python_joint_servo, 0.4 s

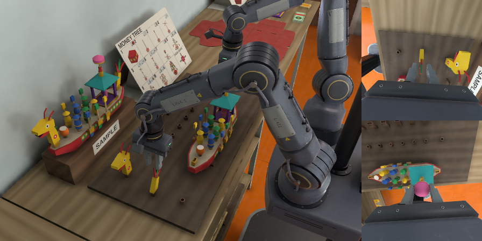R joints -22 18 5 101 -21 71 36, 405 -101 1031, 2 0 -100, 0 -100 0, 39. L joints -12 30 -27 92 -8 56 82, 487 301 929, 1 0 -100, 100 0 1, 25. Torso joints 488. Base. Camera 81 943 1746, 33 -68 -65, -90 -44 0
right.servo_j([-0.391, 0.322, 0.088, 1.762, -0.370, 1.233, 0.629])
right.gripper.move(0.039)
left.servo_j([-0.206, 0.525, -0.467, 1.612, -0.135, 0.979, 1.439])
left.gripper.move(0.025)
torso.move(0.488)
base.move(0.000, 0.000, 0.000)

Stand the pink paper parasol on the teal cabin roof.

right.servo_j([-0.387, 0.331, 0.084, 1.778, -0.374, 1.207, 0.631])
right.gripper.move(0.037)
